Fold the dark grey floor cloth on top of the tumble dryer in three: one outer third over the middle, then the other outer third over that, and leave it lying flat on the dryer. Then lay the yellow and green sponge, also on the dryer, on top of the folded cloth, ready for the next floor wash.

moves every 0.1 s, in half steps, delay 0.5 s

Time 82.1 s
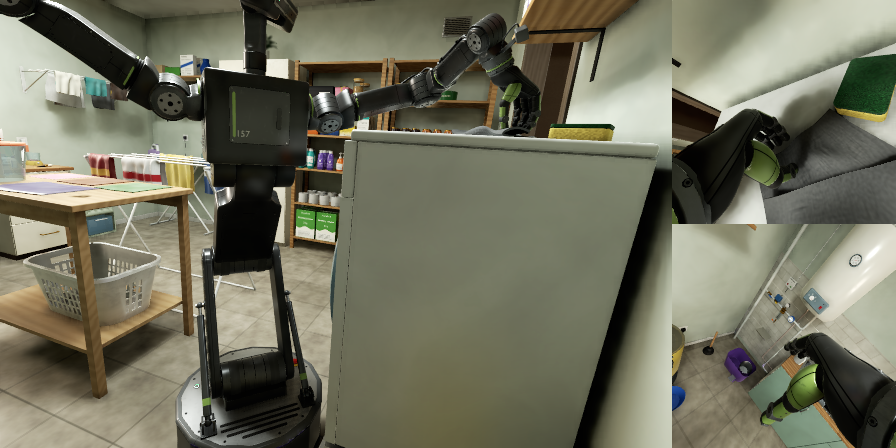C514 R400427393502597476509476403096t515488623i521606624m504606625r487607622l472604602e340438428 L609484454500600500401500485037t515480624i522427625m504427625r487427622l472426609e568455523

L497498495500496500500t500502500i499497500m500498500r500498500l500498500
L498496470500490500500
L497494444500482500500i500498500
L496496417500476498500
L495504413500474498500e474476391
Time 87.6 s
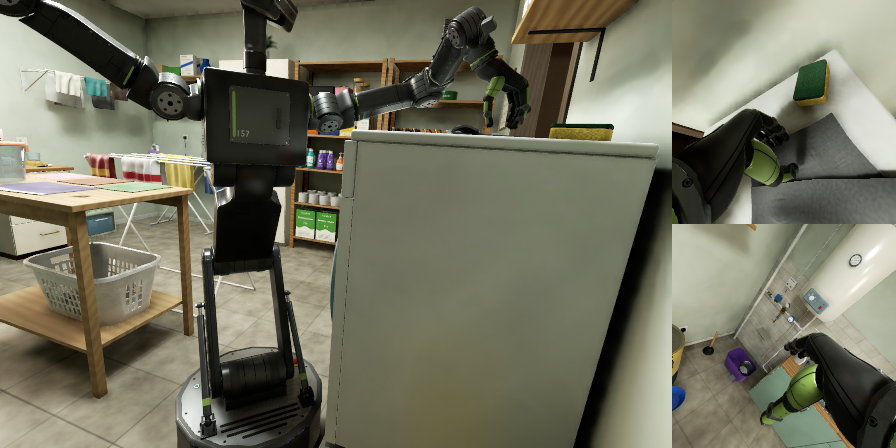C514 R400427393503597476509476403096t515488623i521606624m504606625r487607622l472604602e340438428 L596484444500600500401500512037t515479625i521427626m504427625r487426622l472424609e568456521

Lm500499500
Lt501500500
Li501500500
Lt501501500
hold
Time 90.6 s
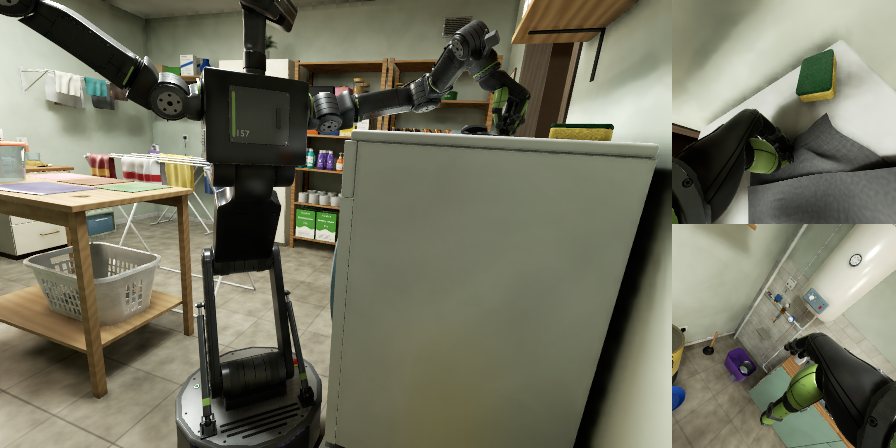C514 R400427393503597476509476403096t515488623i521606624m504606625r487607622l472604602e340438428 L599489447500600500401500511000t514461625i521450626m504449625r487453621l472451609e569459525

L500504502
hold
hold
L500506502
hold
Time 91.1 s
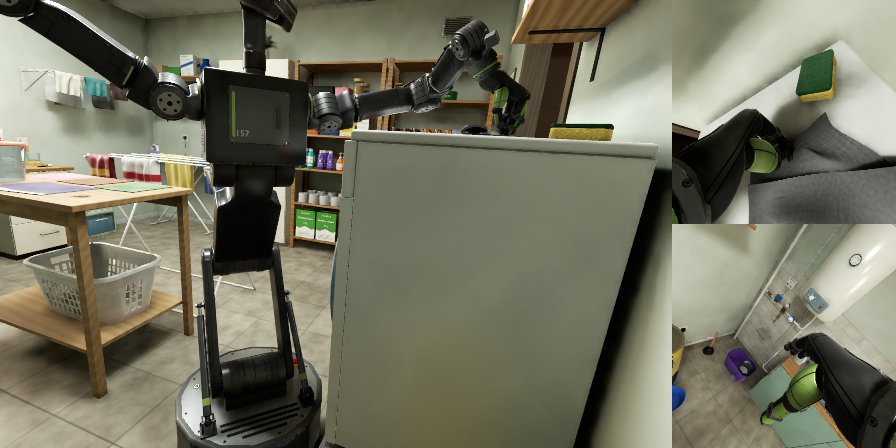C514 R400427393503597476509476403096t515488623i521606624m504606625r487607622l472604602e340438428 L599489447500600500401500512000t514459624i521451625m504449626r487453621l472451609e569459525

hold
L500504502
hold
hold
hold
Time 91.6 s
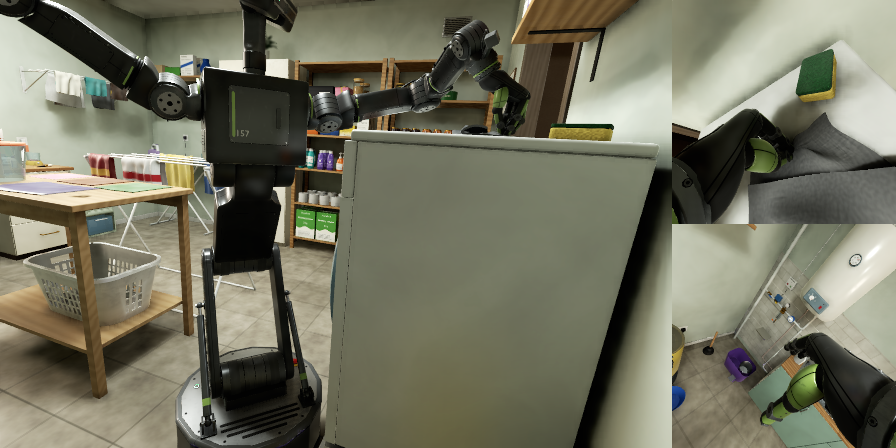C514 R400427393503597476509476403096t515488623i521606624m504606625r487607622l472604602e340438428 L599489447500600500401500512000t514459624i521451625m504449626r487453621l472451609e569459525

L496500503498500492500t502490497i499505499
L495494503499500484500t502488496i499506498m501503498
L495488503498500482500t503488496
L493486504498500480500
L489482504497500474500
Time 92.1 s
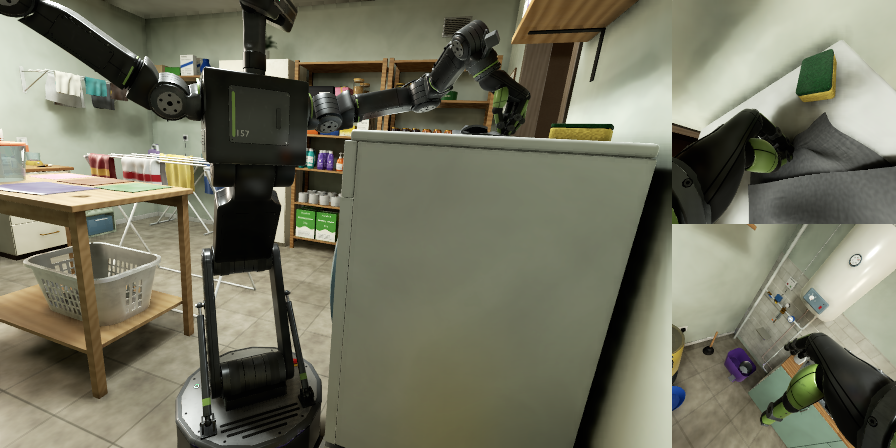C514 R400427393503597476509476403096t515488623i521606624m504606625r487607622l472604602e340438428 L599489447500600500401500512000t514458624i521451625m504449626r487453621l472451609e569459524

L484480503496500468500t503488496m500503499
L484480503495500466500
L484482503496498468500
L490490502498500480500t503493498i500502499m500502499r500496500l500496500
L496496501t503494498
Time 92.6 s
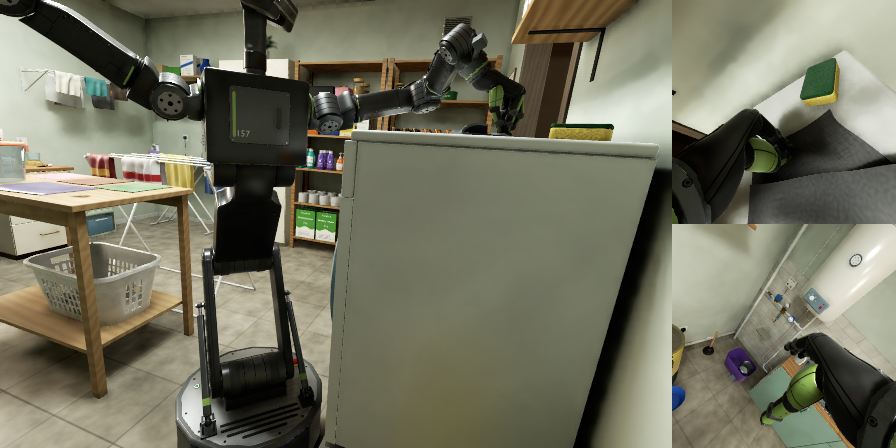C514 R400427393502597476509476403096t515488623i521606624m504606625r487607622l472604602e340438428 L599487447515599498402516512000t513457624i521451625m505449625r487453621l472451609e569460526

Lt503496499i500501500m500501500
Lt502498499i500499500
Li500498500
hold
hold
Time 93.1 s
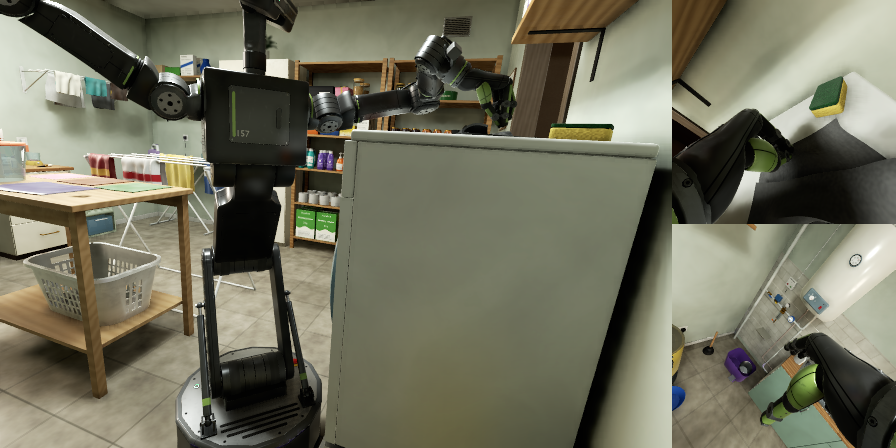C514 R400427393503597476509476403096t515488623i521606624m504606625r487607622l472604602e340438428 L597483447539592495409539510000t513457624i521451625m504449625r487452621l472451609e569461527

L502494502502508508500t501502500i501491502m500495500r500495501l499495501
L509490502506520519500t501518501i502478503m499483502r499480503l498483503
L515488503509536527500t502528501i501465501m500465502r499470501l498471502
L521488504510550531500t501531500i500467499m500474500r501471499l501472499
L521490504511558526500r501482498l502482497
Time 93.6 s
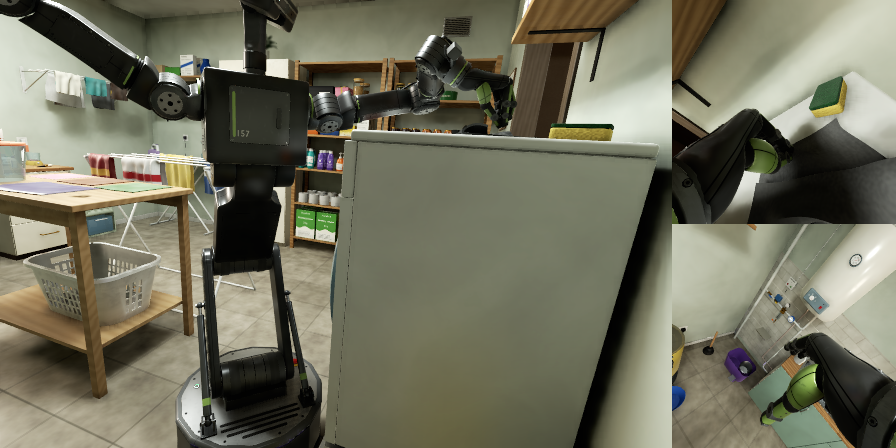C514 R400427393502597476509476403096t515488623i521606624m504606625r487607622l472604602e340438428 L597483447539592495409539511000t513459624i521451625m504450626r487449621l472448609e569461527

L517492503510562518500m500492498l503491497
L513496502508566511500t500502499i499498499
L511496502507568507500m500496499e497502515
L511498502505568503500
L511496502504566501500
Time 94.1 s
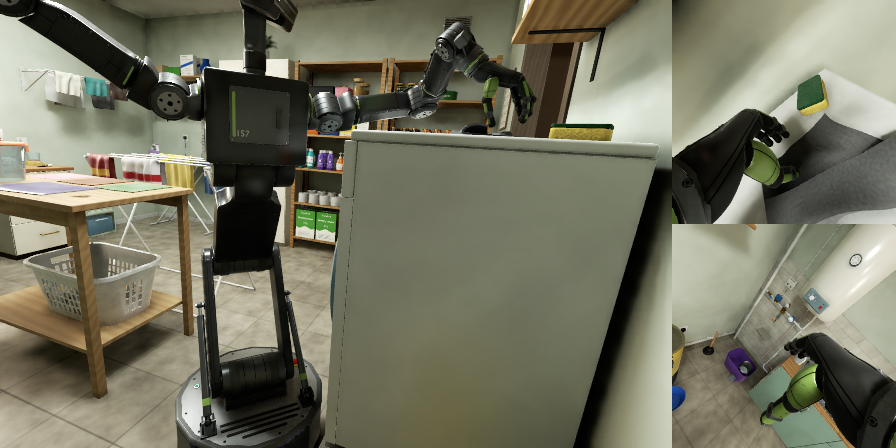C514 R400427393503597476509476403096t515488623i521606624m504606625r487607622l472604602e340438428 L600481447517598494411518542056t515489625i522417627m504419627r487417622l471416611e569463532

L511500502504566501500l499496499
L508500500504568501500
L509500502504568501500
L508498500504568501500
L506500501504558501500
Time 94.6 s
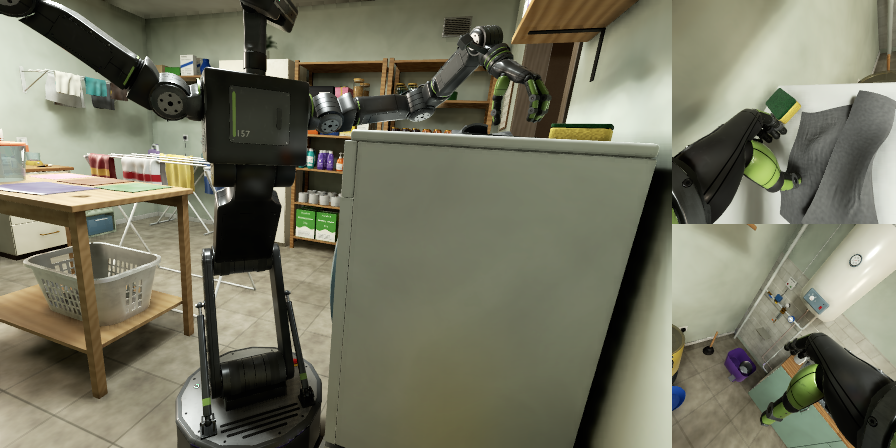C514 R400427393502597476509476403096t515488623i521606624m504606625r487607622l472604602e340438428 L603481447504600496452506587065t514493624i521413625m504413625r487412622l474414610e568465536

L504500501504544499500
L500498502502526500500
L498496502500510500500
hold
hold
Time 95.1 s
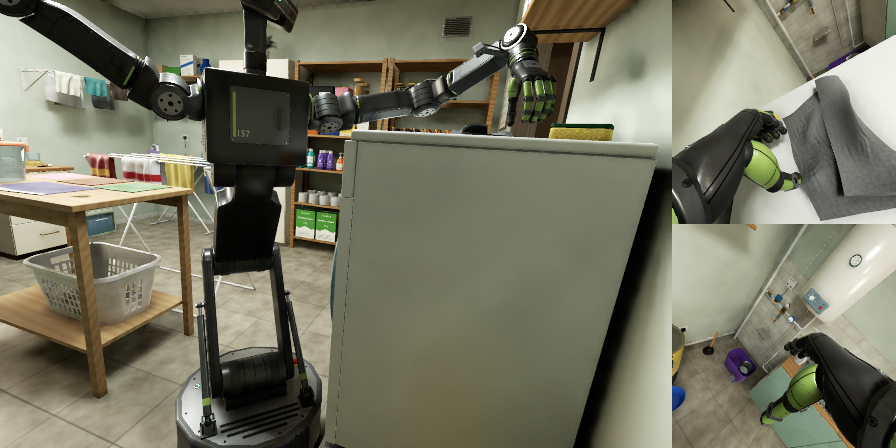C514 R400427393502597476509476403096t515488623i521606624m504606625r487607622l472604602e340438428 L606481447500600498507502600065t514493624i521413625m504413625r487412622l473410609e569462527

L496498501
L488510502502496498500
L477528507502490498500
L479534508500490500500
L489530506
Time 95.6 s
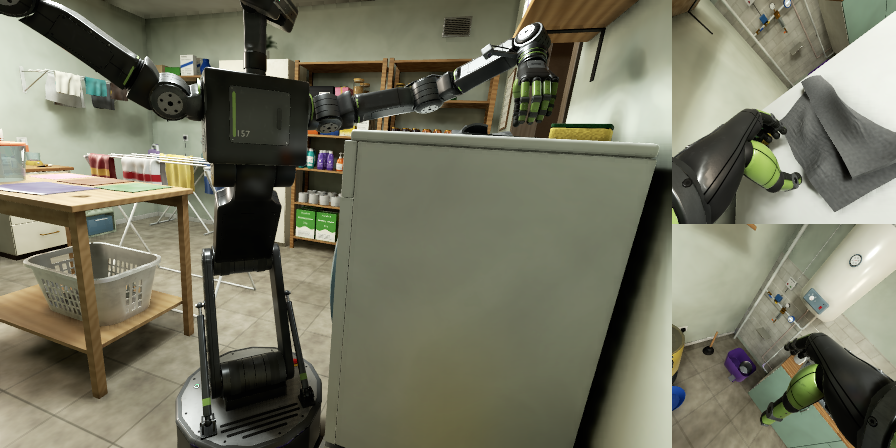C514 R400427393502597476509476403096t515488623i521606624m504606625r487607622l472604602e340438428 L607481447499600499529501596065t514493624i521413625m504413625r487412622l473410609e569460519

L496520503500500500500
L498510500
R498500498 L498506500
Lt501500500
hold
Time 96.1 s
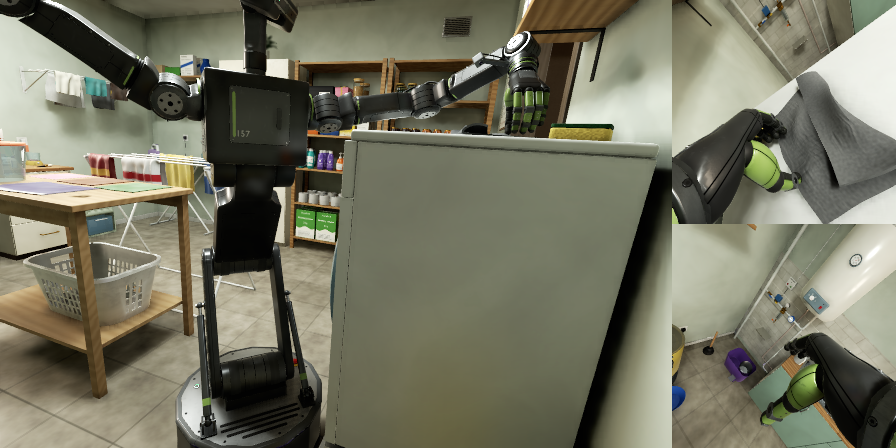C514 R400427393502597476509476403096t515488623i521606624m504606625r487607622l472604602e340438428 L604487448500600500523500597065t514493624i521413625m504413625r487412622l473410609e570464526

L500504502
Lm500499501
Lt501500501
Li500499500
hold
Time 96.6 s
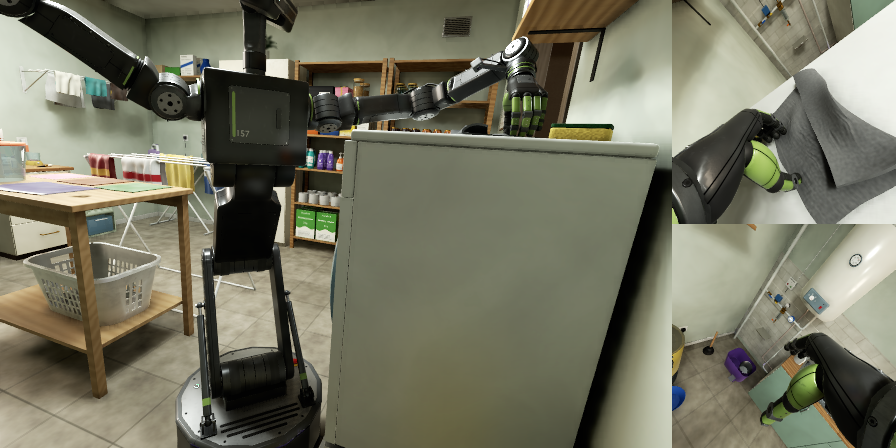C514 R400427393503597476509476403096t515488623i521606624m504606625r487607622l472604602e340438428 L604489448500600500523500597066t514494624i521413625m504413625r487412622l473410609e570465527

L498504500t501499500i500502500m500502500r500502500l500501500
Lt500490500i500512500m500512500r500512500l500511500
Li500512500m500512500l500511500
Lt500490500i500512500m500512500r500512500l500510500
L501504504t501491500i500505500m500505500r500505500
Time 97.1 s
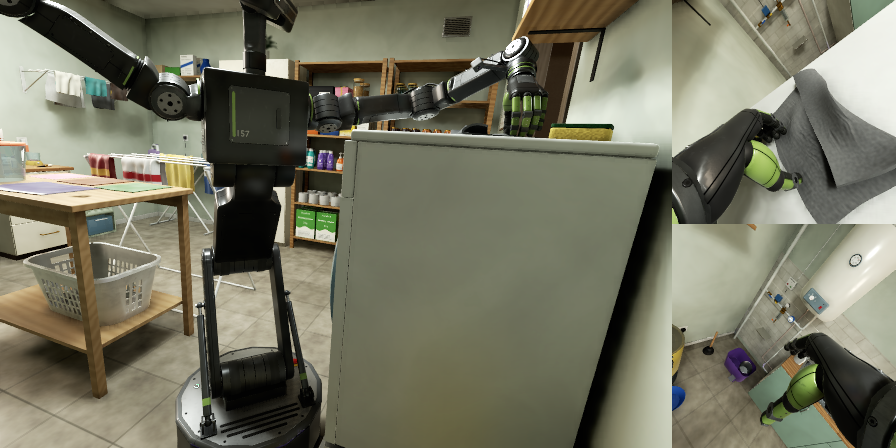C514 R400427393503597476509476403096t515488623i521606624m504606625r487607622l472604602e340438428 L604489448500600500524500597066t515494625i521413625m504413625r487412622l473410609e570465527

Lt501500500i500501500m500501500r500506500l500506500
Lt501487498i500508499m500504499r500506500l500507500
Lt502475494i500515497m500508498r500506500l500507500
Lt503470492i500518496m500510498r500504500l500505500
L498502502t502480494i500513497m500509499r500505500l500506500
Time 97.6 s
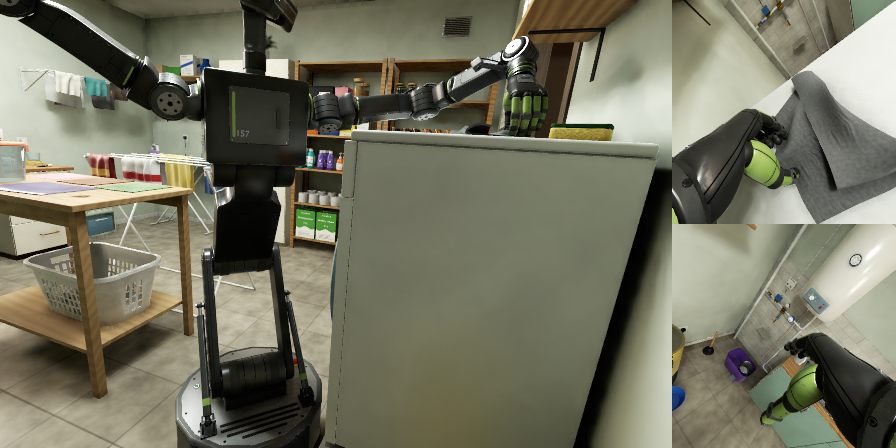C514 R400427393503597476509476403096t515488623i521606624m504606625r487607622l472604602e340438428 L604489448500600500524500597044t514485625i521426625m504426625r487426622l473423609e570465527

Lt500497499i500506499r500507500l500507500
L498500502t499504502i500503501m500503501r500507500l500506500
L498502502t499506503i500502501r500506500l500505500
Lt499507503i500501501m500501501l500504500
L499504504m500502501r500504500l500504500
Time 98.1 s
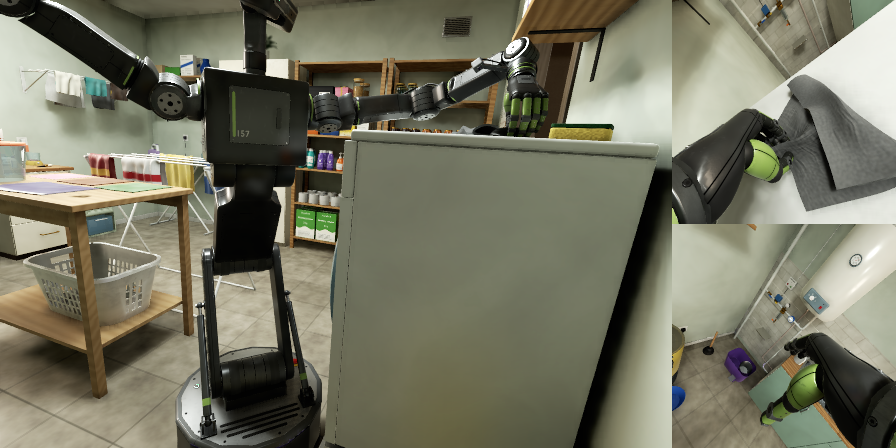C514 R400427393502597476509476403096t515488623i521606624m504606625r487607622l472604602e340438428 L604489448500600500524500597006t517459619i521440623m504436623r487434622l473432609e570465527

Lt499504501l500503500
Lt499504501r500503500l500502500
Ll500502500
Lt500503501i500499501
Lt500503501
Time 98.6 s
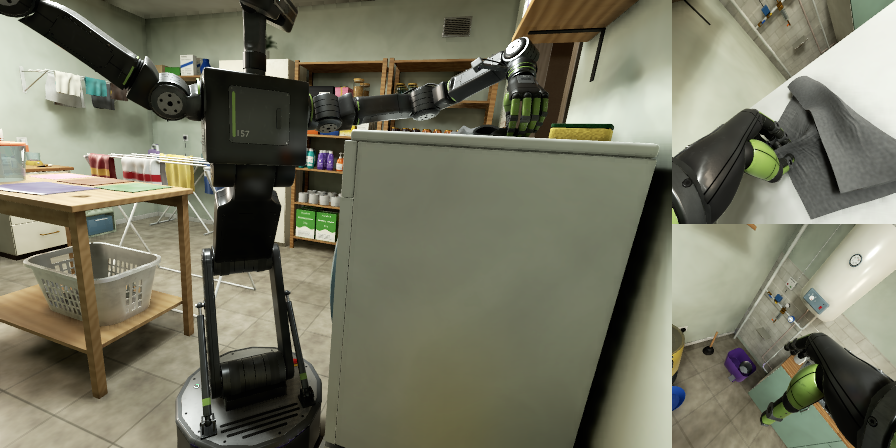C514 R400427393503597476509476403096t515488623i521606624m504606625r487607622l472604602e340438428 L604489448500600500524500597009t516465622i521443624m504440624r487443622l472441610e570465527

Lm500500501
hold
L498498502500500500500r500501500
Ll500501500
Lm500501500
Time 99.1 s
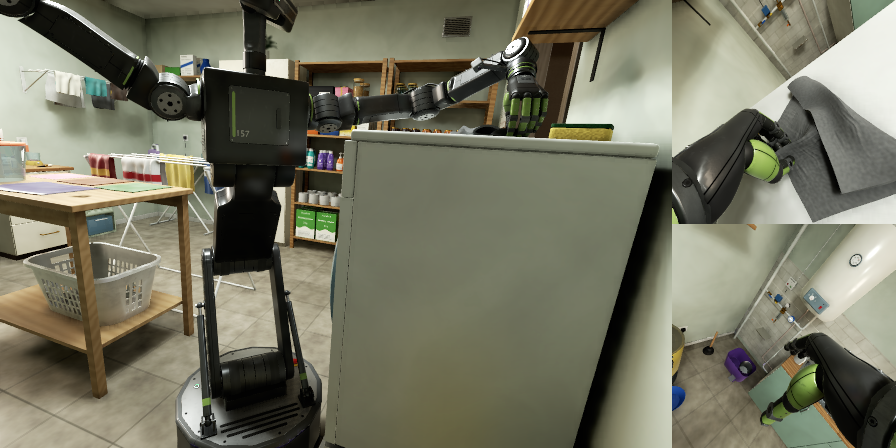C514 R400427393503597476509476403096t515488623i521606624m504606625r487607622l472604602e340438428 L604489448500600500524500597010t515468623i521443625m504442624r487446622l472444610e570465527

Li500500501
L498498502
Lr500501500
Lt500500501i500501499l500501500
Lm500501500
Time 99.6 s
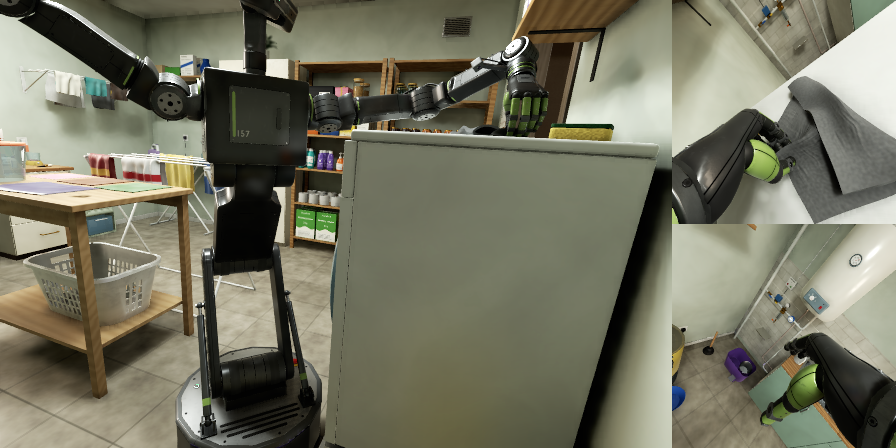C514 R400427393502597476509476403096t515488623i521606624m504606625r487607622l472604602e340438428 L604489448500600499524501597012t515469624i521442625m504442625r487447622l472445610e570465527

Lt500499500r500501500
Lt500501500i500499501m500499501r500499500l500499500
Lt500506500i500491501m500491501r500492500l498490501
L498498500t500513501i500483501m500482501r500480501l498480501
Lt500515500i500484500m500485500r500476500l500479500
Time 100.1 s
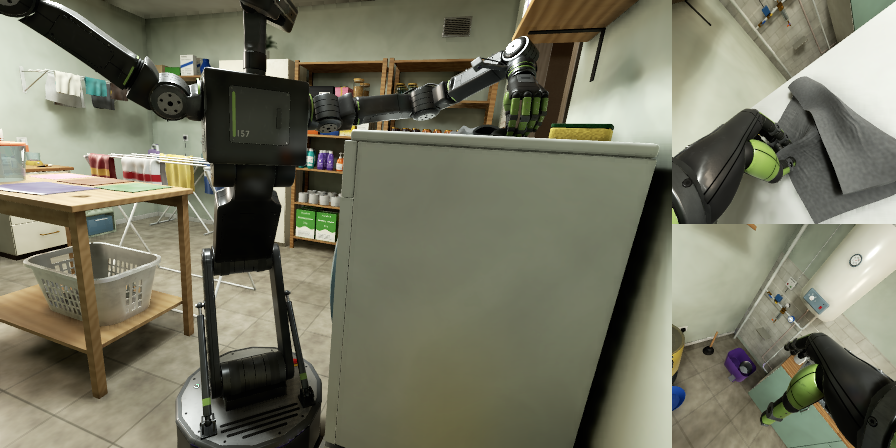C514 R400427393502597476509476403096t515488623i521606624m504606625r487607622l472604602e340438428 L604489448500600499524501597011t515469624i521443625m504443625r487448622l472446610e570465527

Lt500513500i500483500m500485500r500484499l501486499
Lt500509499i500487499m500488499r500491499l502491499
Lt500506499i500490499m500490499
hold
hold
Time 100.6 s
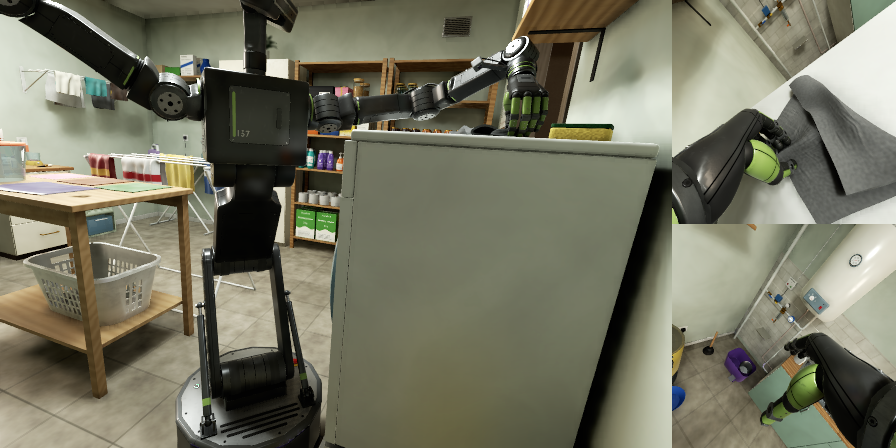C514 R400427393502597476509476403096t515488623i521606624m504606625r487607622l472604602e340438428 L604489448500600499524500597030t515477625i521432626m504432626r487435623l470432611e570465527

Lt500493500i500502500r500501500l500501500
Lt501482499i500509500m500504500
Lt502472495i500515499m500508500
L496488503500496500500t502473493i500515498m500509499r500501500l500501500
L499468504502488500500t501486497i500510499m500507500r500505500l500505500
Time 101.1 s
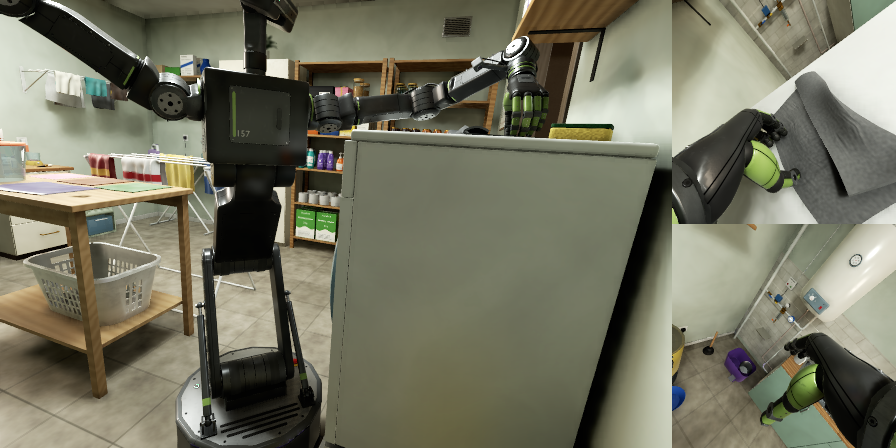C514 R400427393502597476509476403096t515488623i521606624m504606625r487607622l472604602e340438428 L604489448500600500524500597056t515488623i521417625m504417624r487421622l472420610e570465527

L501460504502468500500t498521505i500493502m500499501r500499500l500499500
L500468500500436500500t498527506i500489502m500496501
L498480502500414500500
L498488502500408500500
L500494500500406500500
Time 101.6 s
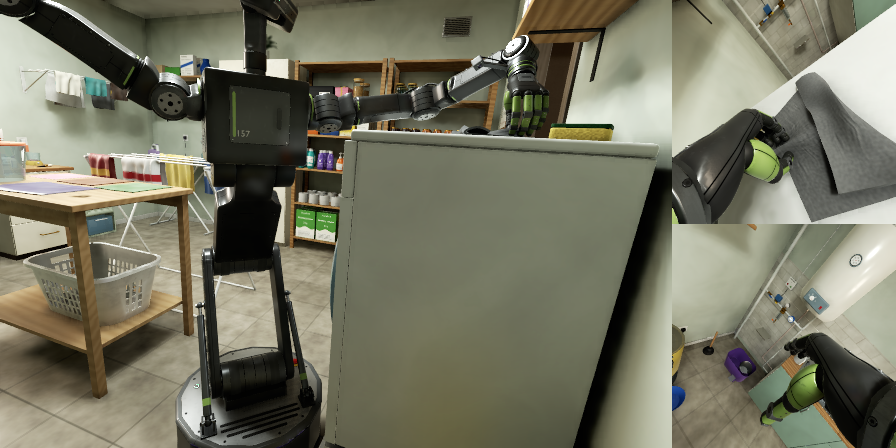C514 R400427393502597476509476403096t515488623i521606624m504606625r487607622l472604602e340438428 L604487448500600500521500598016t517459619i521432623m504425624r487423622l472421610e570465527

L502496498500408500500e498488498
L500498498500406498500
L500498500500406498500
L500498502498416500500
L500498502498434500500e497472464
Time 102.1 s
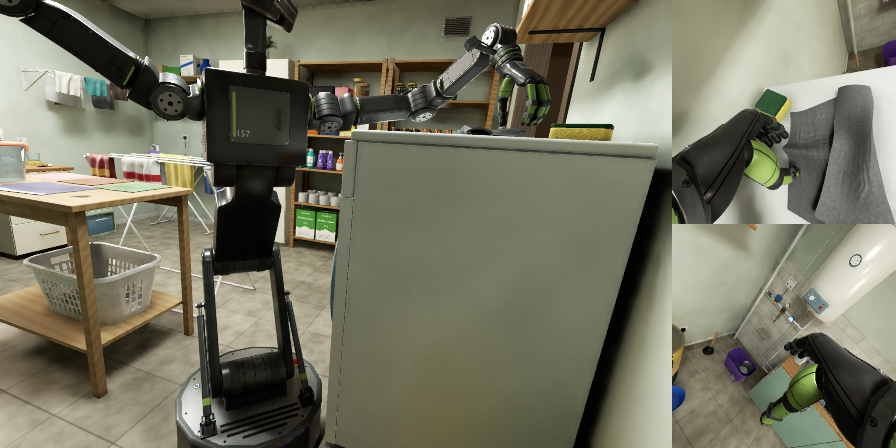C514 R400427393502597476509476403096t515488623i521606624m504606625r487607622l472604602e340438428 L605482449500600501455499589047t515484624i521422625m504422625r487422622l472420610e569465533

L500498502500458500500
L498496502500480500500
hold
hold
hold
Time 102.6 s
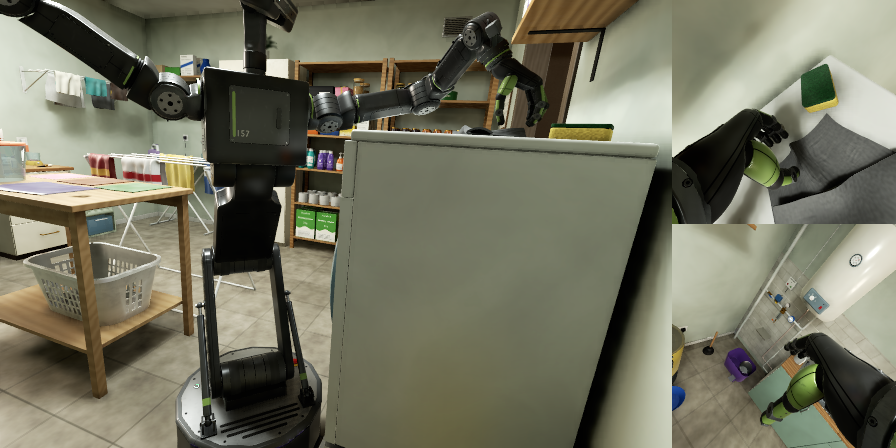C514 R400427393502597476509476403096t515488623i521606624m504606625r487607622l472604602e340438428 L606482448500600500404500527047t515485624i521422625m504422625r487422622l472420610e569460527

L502498498500504500500t500494500i500505500m500504500r500505500l500503500
L509500494500508500500
L511508494500508500500i500505500m500504500l500503500
L504518497t500497500i500501500m500500501r500502500l500503500
L500522500t501491498i500505499m500502500
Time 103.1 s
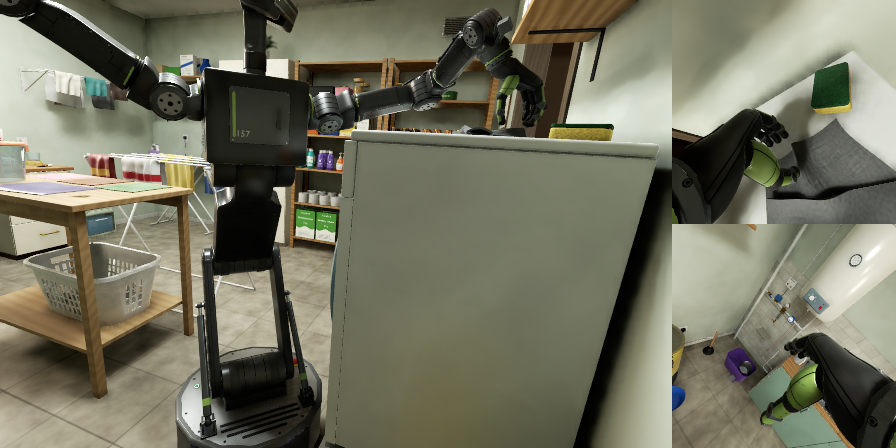C514 R400427393502597476509476403096t515488623i521606624m504606625r487607622l472604602e340438428 L606482448500600500401500513047t515485624i521422625m504422625r487422622l472420610e569457524

L498520502500500500500t500498500i500502500m500501500r500505500l500506500
L498516502t500502500i500499500m500502500r501500500l500501500
L496508503r500499500
L496504503i500499500
L498502502
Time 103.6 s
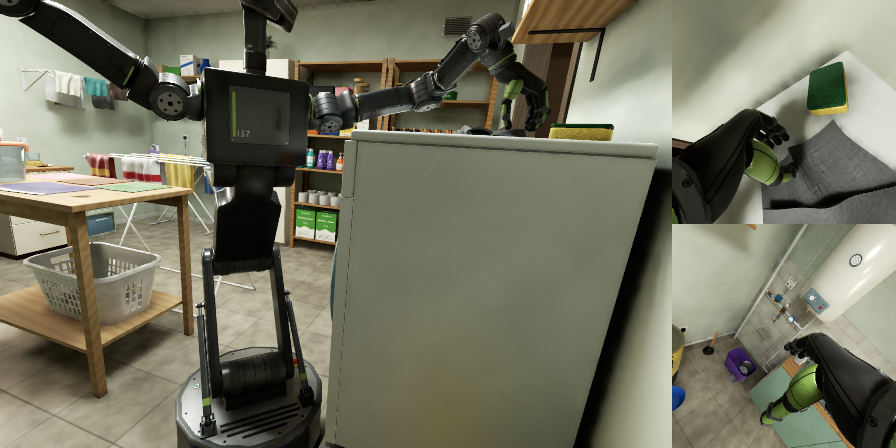C514 R400427393502597476509476403096t515488623i521606624m504606625r487607622l472604602e340438428 L608485447500600500402500517036t515478624i521427625m504426625r487427622l472424610e569458524

L498502500
hold
hold
L498496502t500506500i500495500m500495500r500495500l500494500
L498486502t500518500i500485500m500485500r500487500l501487500
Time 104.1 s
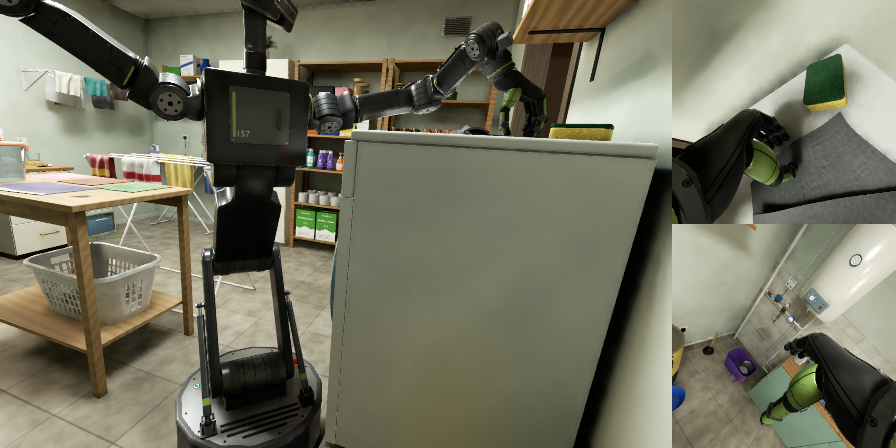C514 R400427393502597476509476403096t515488623i521606624m504606625r487607622l472604602e340438428 L608488447500600500402500517035t515478624i521428625m504428625r487427622l472426610e569460525

L496476503t500520500r500487500
L489478506500494500500t500512500r500491500
L482488510498488500500t500502500l500496499
L485496507t500497500
L495502505500496500500
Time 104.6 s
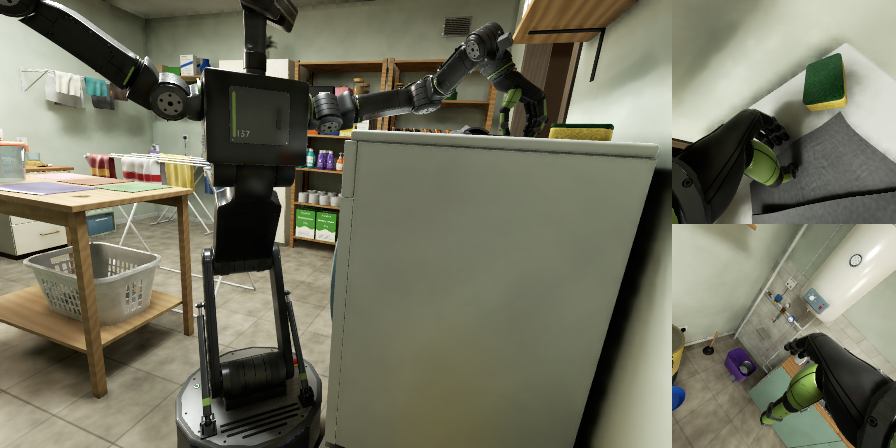C514 R400427393502597476509476403096t515488623i521606624m504606625r487607622l472604602e340438428 L608488447500600501402500517041t515481624i521425625m504425625r487424622l472422610e569460524

L498506502
L498508500
L498510500
L498510502
L498506502
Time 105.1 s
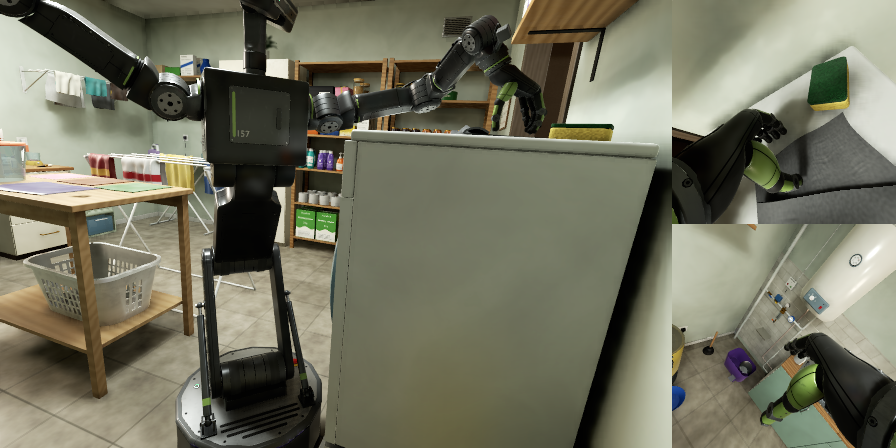C514 R400427393502597476509476403096t515488623i521606624m504606625r487607622l472604602e340438428 L605485448500600500401500512067t515495624i521413625m504413625r487413622l473411609e569459524

L498504502
L496504503
L496504503
L498504502
hold
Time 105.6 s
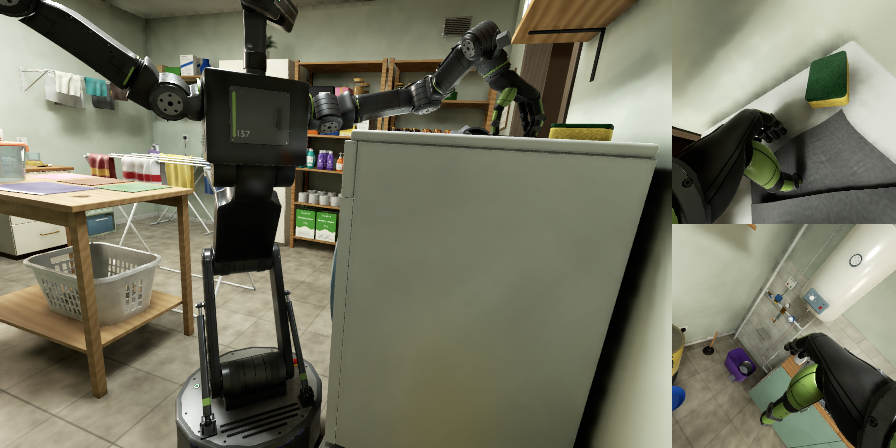C514 R400427393502597476509476403096t515488623i521606624m504606625r487607622l472604602e340438428 L605488448500600500401500511066t515494624i521413625m504413625r487413622l473410609e569460525

L498504502
hold
Lt500501501
hold
Lt500495500i500505500m500505500r500504500l500504500
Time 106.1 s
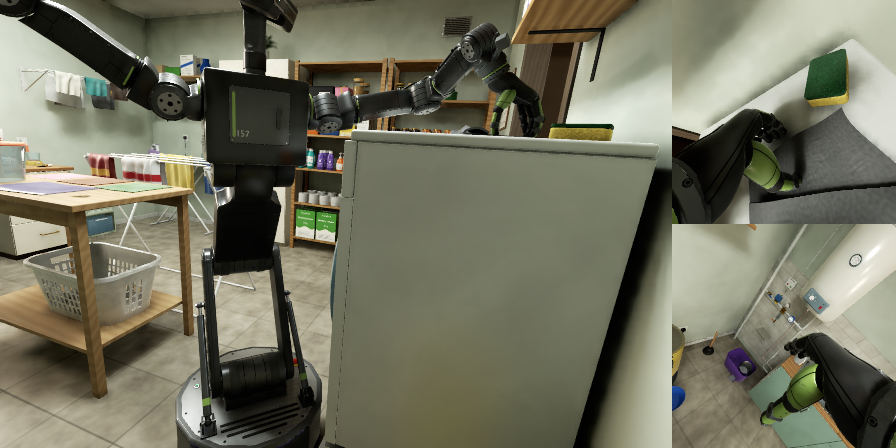C514 R400427393503597476509476403096t515488623i521606624m504606625r487607622l472604602e340438428 L605489448500600500401500511065t515493624i521413625m504413625r487413622l473410609e569461525

Lt500497500l500505500
L500504502502500500500t500497500i500506500m500505500r500504500l500505500
Lt500496500i500505500m500505500r500505500l500505500
L500504502500500500500i500505500m500505500r500505500l500505500
Li500505500m500505500r500505500l500505500
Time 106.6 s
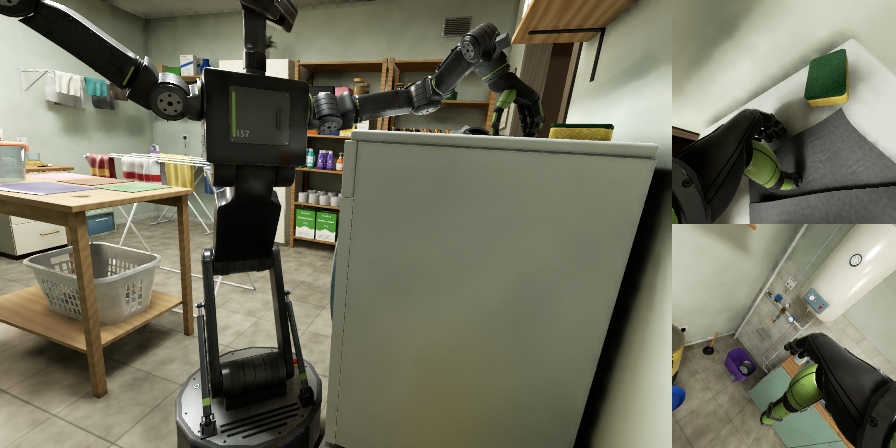C514 R400427393503597476509476403096t515488623i521606624m504606625r487607622l472604602e340438428 L605489448499600500401499511065t515493625i521413625m504413625r487413622l473410609e569461525

Lt500495500i500505500m500505500r500505500l500505500
L500504502t500495500i500505500m500505500r500506500l500505500
Lt500494500i500504500m500505500r500506500l500505500
Li500504500m500505500r500506500l500505500
Lt501494500i500504500m500505500r500506500l500505500
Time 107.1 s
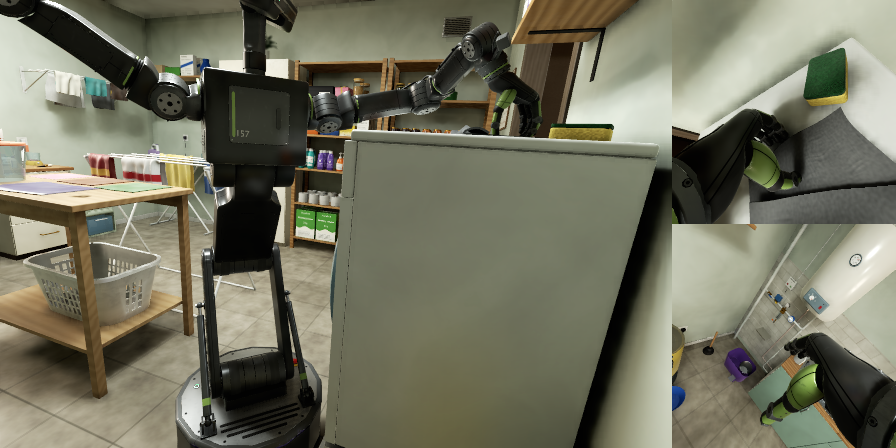C514 R400427393503597476509476403096t515488623i521606624m504606625r487607622l472604602e340438428 L605489448498600500401498511054t515491624i521422625m504422625r487421622l473420609e569461525

Lt501494500i500504500m500505500r500506500l500505500
L500506502t501493500i500504500m500505500r500506500l500505500
Lt500493500i500504500m500505500r500506500l500505500
Lt500493500i500504500m500505500r500506500l500505500
L502504502t501493500i500505500m500505500r500506499l500505500
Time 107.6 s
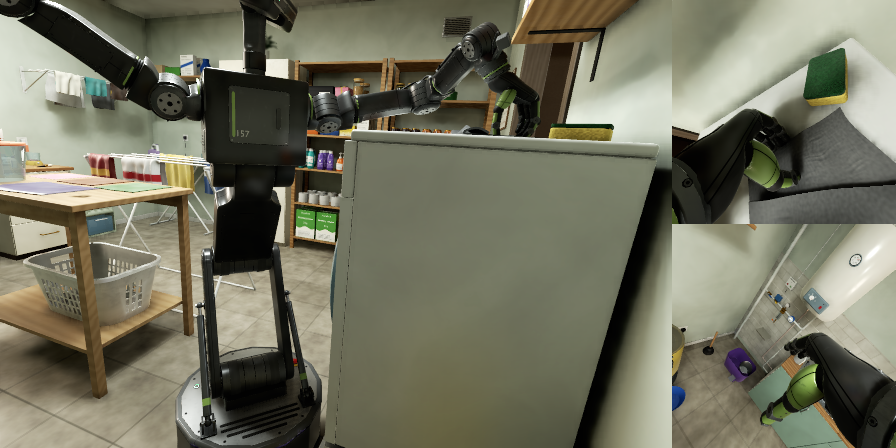C514 R400427393503597476509476403096t515488623i521606624m504606625r487607622l472604602e340438428 L605489448498600500401498511044t514488624i521429625m504430625r487430622l473427609e569461525

Lt501493500i500505500m500505500r500506499l500505500
Lt501492500i500505500m500505500r500506500l500505500
Lt500492500i500505500m500506500r500505500l500505500
Lt500492500i500505500m500506500r500505500l500505500
Lt500492500i500505500m500506500r500505500l500505500
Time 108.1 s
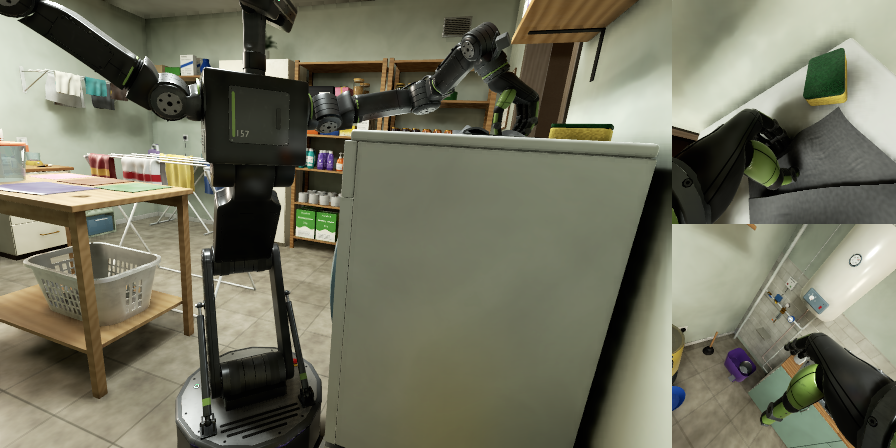C514 R400427393503597476509476403096t515488623i521606624m504606625r487607622l472604602e340438428 L605489448498600500401498512032t514484624i521436625m504438626r487439622l472435609e569461525

Lt501491500i500505500m500506500r500505500l500505500
Lt501491500i500506500m500506500r500505500l500505500
Lt501491499i500506499l500505500
Lt500491499i500507498m500503499
Lt501491498i500503499m500503498
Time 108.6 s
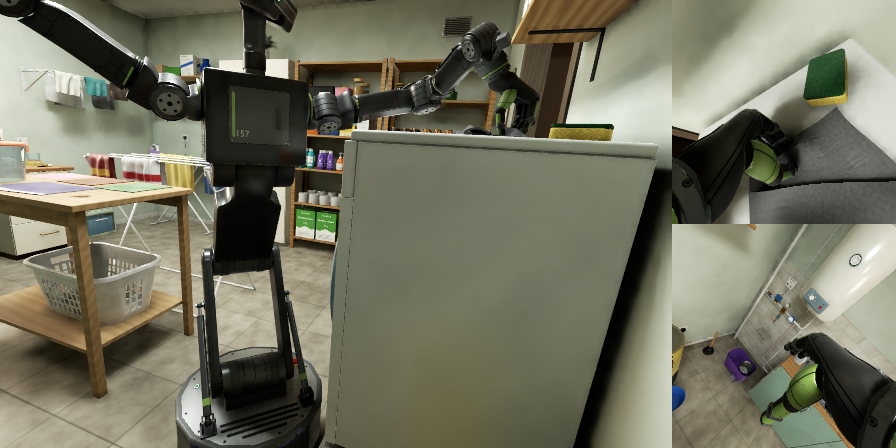C514 R400427393503597476509476403096t515488623i521606624m504606625r487607622l472604602e340438428 L605489448499600500401499511016t514476625i521443626m504446626r487448622l472443609e569461525

Lt501490498i500503499
hold
hold
hold
L499502504499500484500
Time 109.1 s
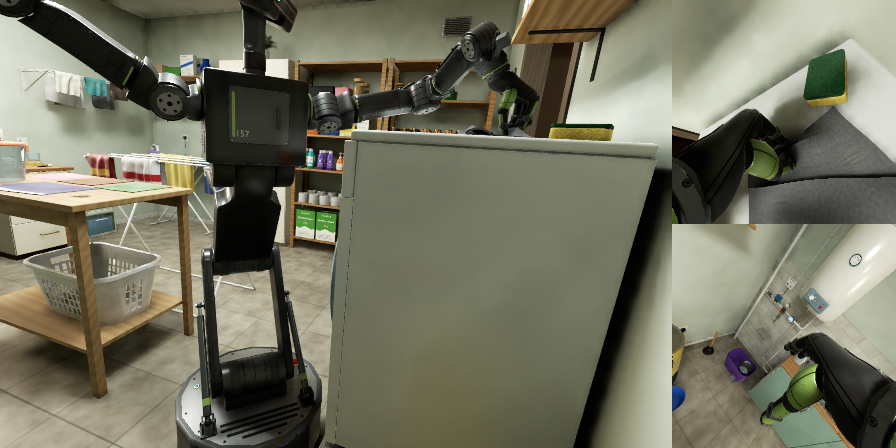C514 R400427393503597476509476403096t515488623i521606624m504606625r487607622l472604602e340438428 L605489448499600500401499512004t514470625i521450625m504451626r487453622l472450609e569461525

L497500505498500470500
L495498503497500466500
L495498503497500466500
L495496503497500464500
L493494504495500464500
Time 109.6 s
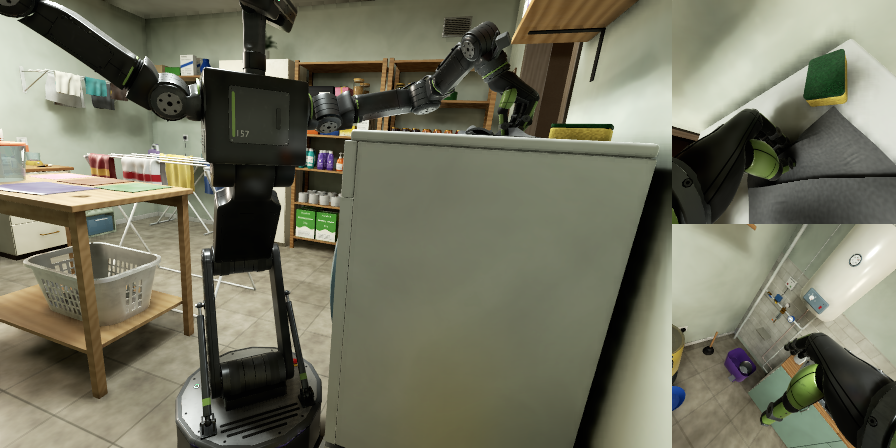C514 R400427393503597476509476403096t515488623i521606624m504606625r487607622l472604602e340438428 L605489448500600500401500511004t514470625i521450625m504451626r487453622l472451609e569461525

L489486504496500472500
L485478505498502478500
L480472504498502480500
L478470504496502480500
L473476506496504480500
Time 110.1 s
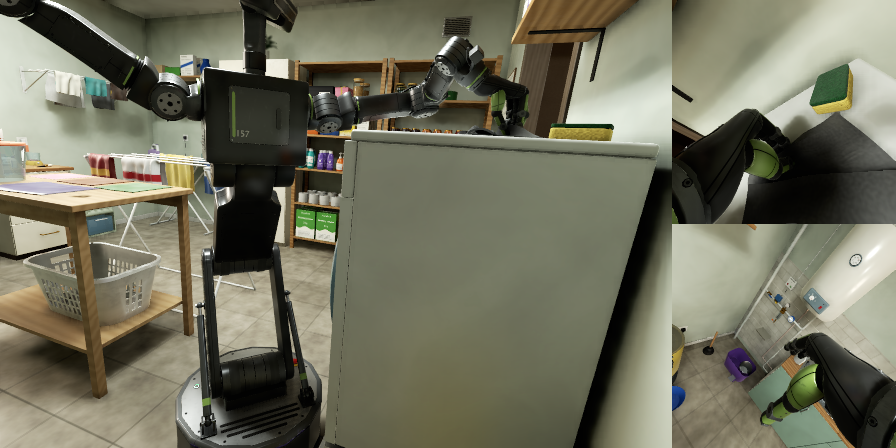C514 R400427393503597476509476403096t515488623i521606624m504606625r487607622l472604602e340438428 L605487448532595497406532511004t515468625i521449626m504450626r487453622l472451609e570463528

L467486509498506482500
L463492508498506482500
L465496507496504482500
L465506507497506484500e499502504
L465518507497506484500e499502504
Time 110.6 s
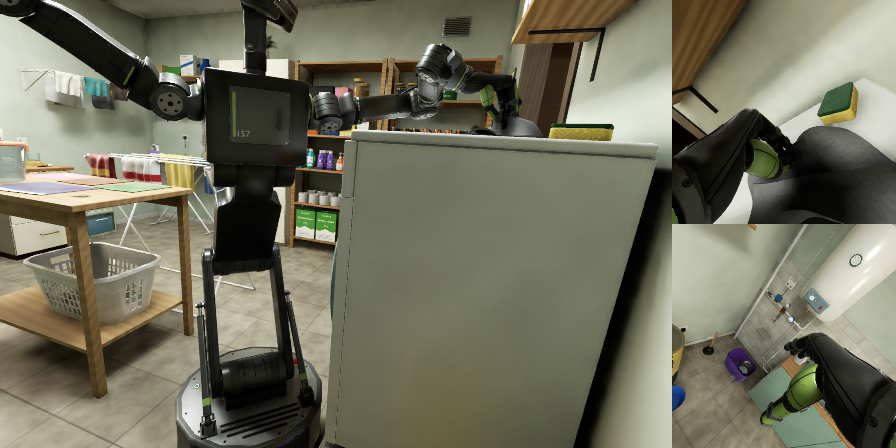C514 R400427393502597476509476403096t515488623i521606624m504606625r487607622l472604602e340438428 L601481449550586493415551512004t515468625i521448626m504450627r487453622l472451609e569464530

L465524507497506484500
L467524507497504486500
L478514504498502492500
hold
L498500502
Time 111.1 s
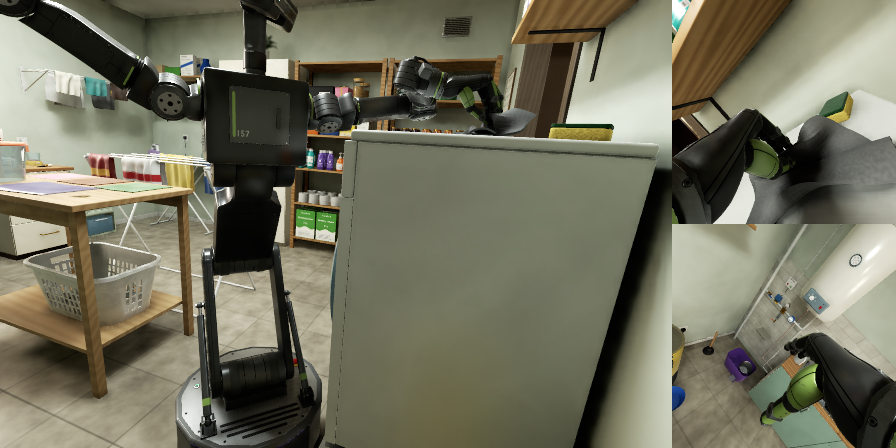C514 R400427393502597476509476403096t515488623i521606624m504606625r487607622l472604602e340438428 L592480450563576488425565515004t515468625i521448626m504450627r487453622l472451609e569465532

hold
hold
hold
L500500502
hold
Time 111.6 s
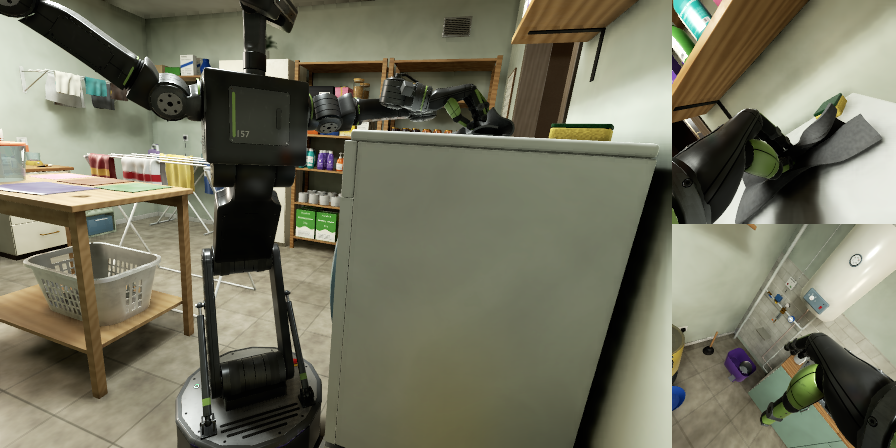C514 R400427393503597476509476403096t515488623i521606624m504606625r487607622l472604602e340438428 L587484451569571485431571515004t515468625i521448626m504450627r487453622l472451609e570467531

L500500502
hold
hold
hold
hold
